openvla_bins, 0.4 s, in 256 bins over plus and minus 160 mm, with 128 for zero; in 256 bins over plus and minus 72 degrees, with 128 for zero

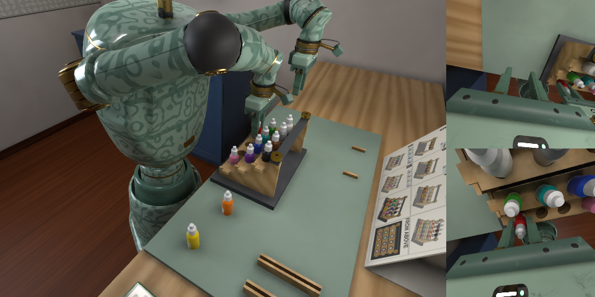R 106 -62 786, -2 78 62, -53 52 -67, 24. L 245 -195 825, -2 78 63, -52 52 -67, 36. Base. Camera 1347, 2 -78 -63

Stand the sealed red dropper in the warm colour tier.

128 135 133 128 128 128 43 128 128 128 128 128 128 84 128 128 128
